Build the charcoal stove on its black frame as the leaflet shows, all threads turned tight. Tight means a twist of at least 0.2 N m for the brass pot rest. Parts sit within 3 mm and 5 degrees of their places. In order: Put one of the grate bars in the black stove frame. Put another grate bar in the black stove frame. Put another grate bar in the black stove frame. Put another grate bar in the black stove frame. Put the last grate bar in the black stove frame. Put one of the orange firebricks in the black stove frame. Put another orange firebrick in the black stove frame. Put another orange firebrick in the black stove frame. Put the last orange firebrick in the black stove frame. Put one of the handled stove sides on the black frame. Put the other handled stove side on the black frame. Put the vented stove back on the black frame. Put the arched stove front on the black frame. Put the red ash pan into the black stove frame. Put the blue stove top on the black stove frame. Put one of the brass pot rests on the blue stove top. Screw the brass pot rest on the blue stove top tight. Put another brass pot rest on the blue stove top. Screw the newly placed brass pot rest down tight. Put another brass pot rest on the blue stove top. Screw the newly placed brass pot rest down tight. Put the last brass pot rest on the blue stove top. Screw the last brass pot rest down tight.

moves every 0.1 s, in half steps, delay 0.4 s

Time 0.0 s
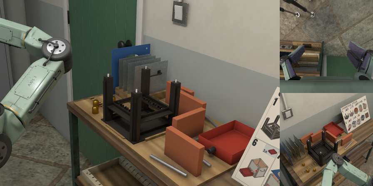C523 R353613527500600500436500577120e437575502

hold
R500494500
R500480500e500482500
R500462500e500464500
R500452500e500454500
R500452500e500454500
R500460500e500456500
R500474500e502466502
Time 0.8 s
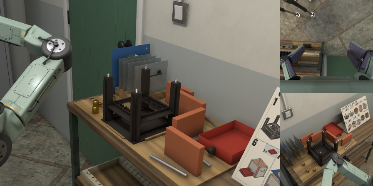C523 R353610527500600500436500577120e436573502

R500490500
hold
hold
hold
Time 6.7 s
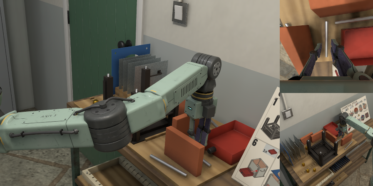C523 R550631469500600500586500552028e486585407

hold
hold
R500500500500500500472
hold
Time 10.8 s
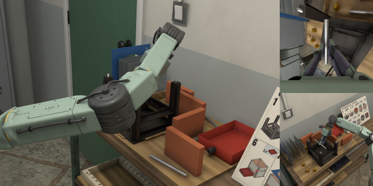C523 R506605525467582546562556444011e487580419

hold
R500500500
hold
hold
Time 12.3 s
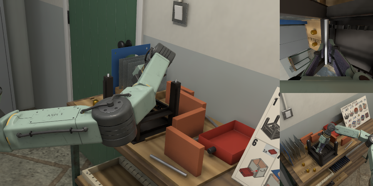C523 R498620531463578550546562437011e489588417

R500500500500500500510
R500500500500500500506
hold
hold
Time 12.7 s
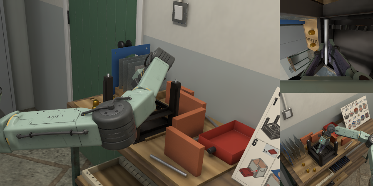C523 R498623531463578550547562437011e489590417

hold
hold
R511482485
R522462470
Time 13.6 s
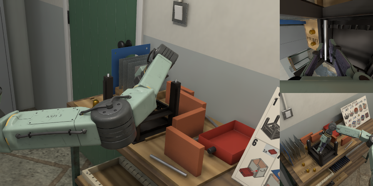C523 R501618527463578550547562437017e489588415

R523486450500470476500
R523490450498470476500
R525490448498470476500
R526490446498470476500
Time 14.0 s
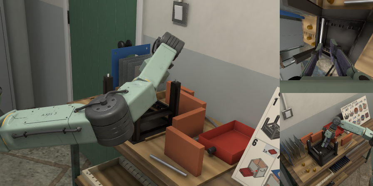C523 R507610516469583545564554446022e487583411

R530492442499470478500
R532494440497468478500e491490479
R530494438497468480500e491490479
R524496438497468480500
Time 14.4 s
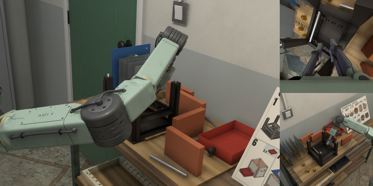C523 R512607505474588539583541462022e485581407

R520500435497468482500
R512504433495466482500
R502506436495466482500
R492510438493466482500
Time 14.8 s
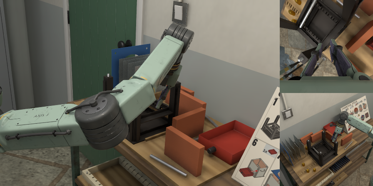C523 R518606492480592533595526482022e483580402

R486514441493466484500
R484516443493466484500
R485518449493466484500e473492458
R485518455493466486500e469478462
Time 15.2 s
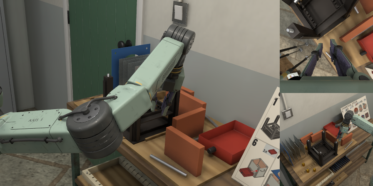C523 R520607478486596526599513506022e480580394

R489520459491464487500e476486470
R498520464491466489500
R506522472491466489500
R514522475491464489500
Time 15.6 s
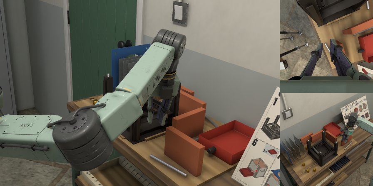C523 R516610467492598518595502530022e476581385

R519524481491464489500
R523532486489468489500
R525538490491472491500
R520538495494480494500
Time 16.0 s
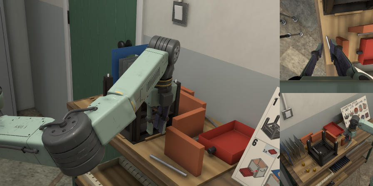C523 R516615460497599511585496553022e472581380

R512534497498490496500
R504520500
R500508500
R498500502500500500500
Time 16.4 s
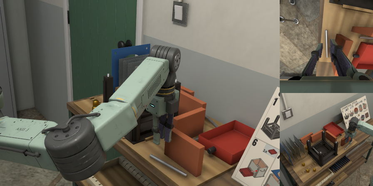C523 R521622457503600505570495571022e473583380

hold
hold
hold
hold
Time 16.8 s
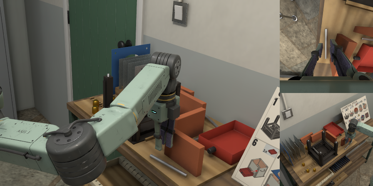C523 R522625457504600504569494573022e473586380

R504522500500502500500
R506544502
R504558502500502500500
R504558502
R502548502
R500532502
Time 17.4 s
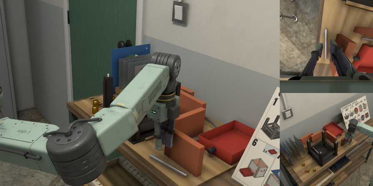C523 R522627457504600504569494572022e474586380

R500516502
hold
R500502500500500500478
hold
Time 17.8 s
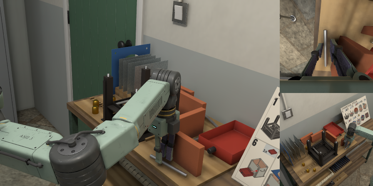C523 R523638457504600504570495572022e474592379

hold
R502502500
hold
hold
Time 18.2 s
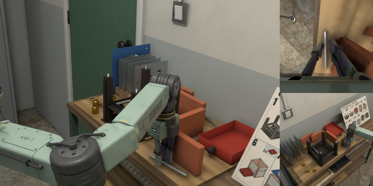C523 R523640458504600504570495572022e474593379

hold
hold
hold
hold
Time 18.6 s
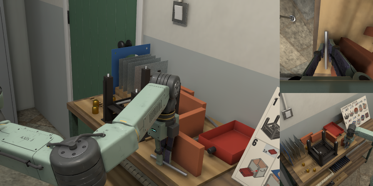C523 R523640458504600504570495572011e474593379

R500474498
R498446498498502500500
R492422503498506498500
R485414511500512496500
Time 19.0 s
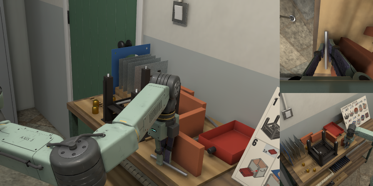C523 R523640458504600504570495572011e474593379

R479426517500524494500
R476440526497532492500
R478452532497534492500
R482458535497536492500
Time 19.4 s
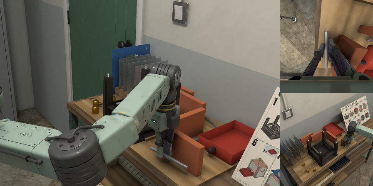C523 R522631457504600503571495570011e474588380

R489460539497536490500
R497462542497536490500
R505466548497536488500
R512468555497536488500
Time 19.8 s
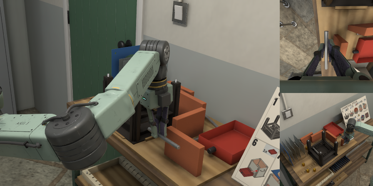C523 R518617462510599501583491555011e473578383

R516474565499534486500
R519482573501534486500
R515492581503534486500
R510500590505534486500e528510584
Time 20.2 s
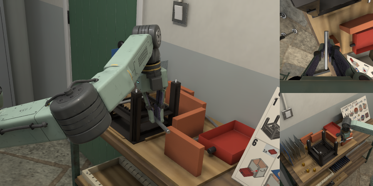C523 R517609471516599495594486531011e475568392

R504508594507534484500e530520584
R498516594507534484500
R494518591507532484500
R492518583507532484500
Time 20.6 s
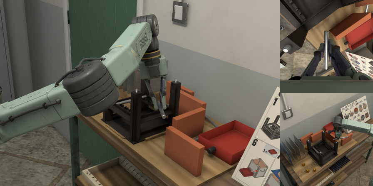C523 R520605486523597490597477506011e478562408

R491516575507534485500
R490512563505534486500
R493504543501534486500
R494500530497534486500
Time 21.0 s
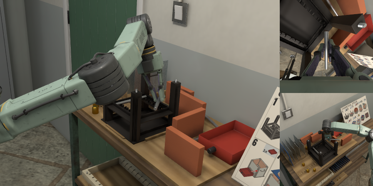C523 R520608506531594487592467481011e482564426

R497496514493534486500
R498494500491534489500
R499490488489534489500
R501492482487532487500
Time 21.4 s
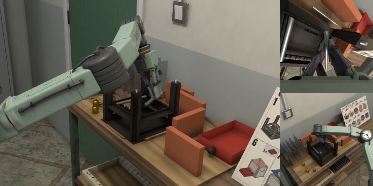C523 R519611519537591481581459458011e481564442

R503498478485528487500
R503504478487524489500e489496523
R503514482489518493500
R501520488494510496500
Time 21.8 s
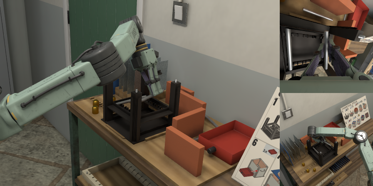C523 R518610520538586467564450442011e479563451

R500516494
hold
R500498500500500500500
R500500500
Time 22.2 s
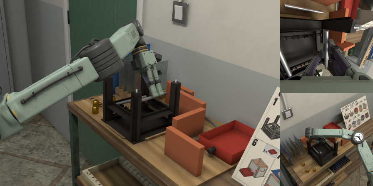C523 R519610515537580452548439437011e477563456

R500500500
hold
hold
R500518500
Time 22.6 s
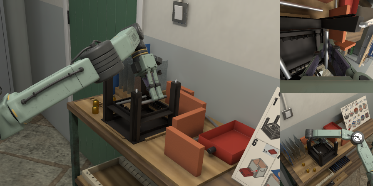C523 R519612515537579451547439437011e477564456

R500536502
R502542502
R500536502500502500500
R500528500
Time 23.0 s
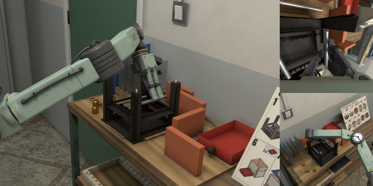C523 R519613515537579451547438437011e477564456

R500520500
R500512500
hold
hold
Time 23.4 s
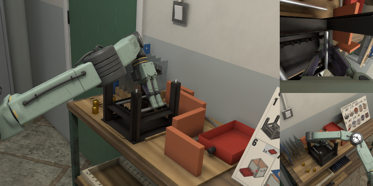C523 R519621515537579450546438436011e479567457

hold
R500500500500500500510
R500500500500500500506
hold
R500500500
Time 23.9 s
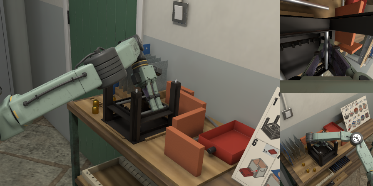C523 R519623515537579450547438437011e480568457

hold
hold
R489482513
R480460527
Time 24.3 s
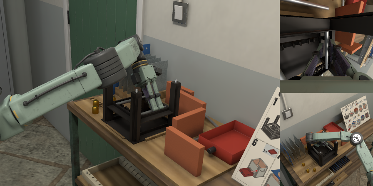C523 R519623515537579450547438437017e480568457

R476448532502498502500
R483450521506494506500
R494462498511488511500
R503472478515482515500
R499472462515476519500
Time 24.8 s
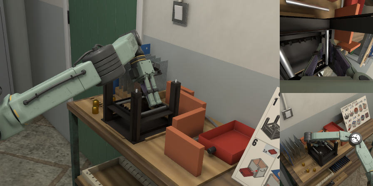C523 R516618519537579451547439437017e478567459

R489466457516474523500
R477454457514474525500
R467442460512474525500
R467438462512472525500
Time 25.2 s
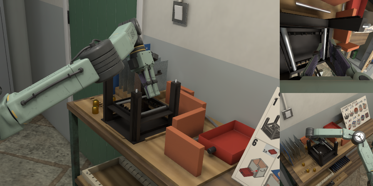C523 R515610517534586461558448437017e478563454

R469438462510472523500
R471444460508474524500
R469452462505478522500
R472466470505484518500
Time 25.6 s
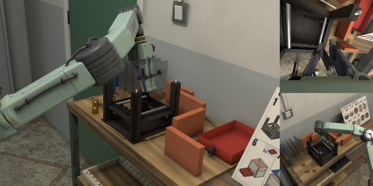C523 R510600508525594476577466447017e478558437

R479480479503490512500
R489492489499496508500
R498498496498498504500
hold
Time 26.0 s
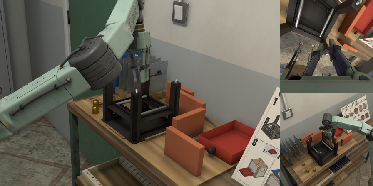C523 R504589500514598486590482460017e477556426

hold
hold
B500502499
B501505496
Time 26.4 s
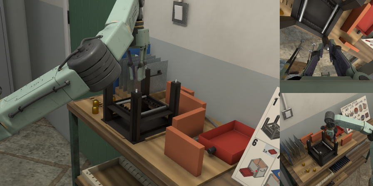C523 R501587498510599487592486463017e477556423

B503509493
B504512490
B505516487
B506519485
B507523482
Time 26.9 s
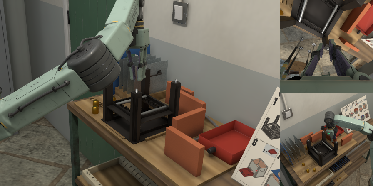C523 R502587498510599486592486463017e477556423

B508526480
B508529477
B509531475
B511534472
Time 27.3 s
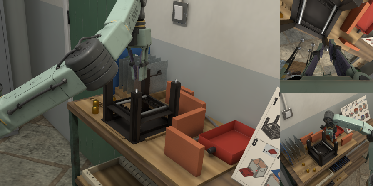C523 R503587500509599486590486459017e475556425

B512536471
B512539469
B513541468
B513542466
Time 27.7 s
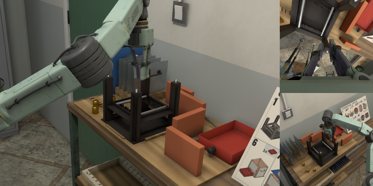C523 R505587501508599485587486453017e472556429

B514543466
B514544464
B515545464
B515546463
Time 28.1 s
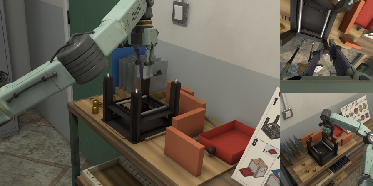C523 R508587504507599485582486445017e468556434

B514546464
B514547463
B514545464
B515544464
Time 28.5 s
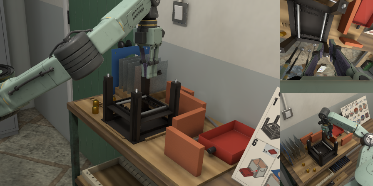C523 R511587506505599484576486437017e465556441

B515544465
B514543466
B513542467
B512539469
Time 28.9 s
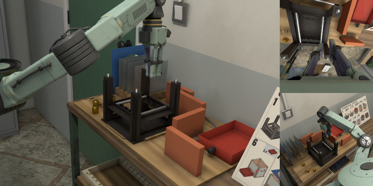C523 R515587507503599484569486429017e462556448

B511537470
B511534472
B510533473
B509530476
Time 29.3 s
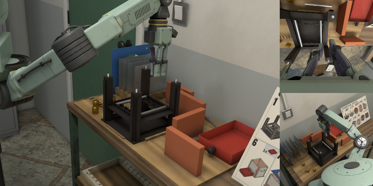C523 R519587509502599483562486423017e460556455

B508526479
B507523481
B506521484
B505517487
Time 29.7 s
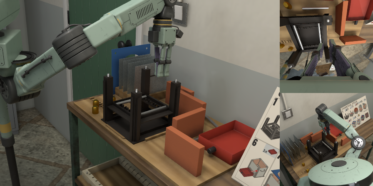C523 R522587509500599483555486418017e459556461

B504513489
B503510492
B502507495
hold
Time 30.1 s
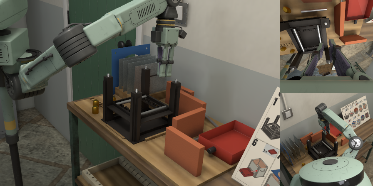C523 R524587510499599483551486415017e458556465

hold
hold
R521506483502498500500
R546514469504496500500
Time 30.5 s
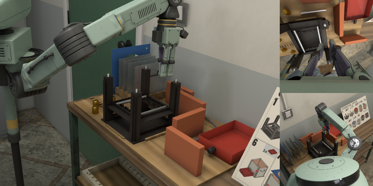C523 R525587510499599483549486414017e458556467

R573524459506494502500
R588532462506492502500
R599542475508490499500
R602550489510490497500
